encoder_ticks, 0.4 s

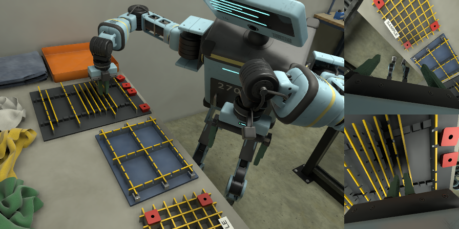R joints 115 115 -91 123 88 -84 -47, 268 -553 65, 0 -1 -100, -82 57 -1, 13. L joints 132 16 -78 78 99 -107 65, 540 59 257, 0 0 -100, 0 -100 0, 110. Torso joints 365. Base. Camera 1065 76 730, -74 -28 -61, -42 90 10
3356,3353,1013,3450,3050,1093,1519,13,3555,2225,1155,2941,3176,833,2793,110,365,0,0,2048

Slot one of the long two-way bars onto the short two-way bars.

3340,3346,985,3446,3032,1132,1523,13,3555,2225,1155,2941,3176,833,2793,110,365,0,0,2048
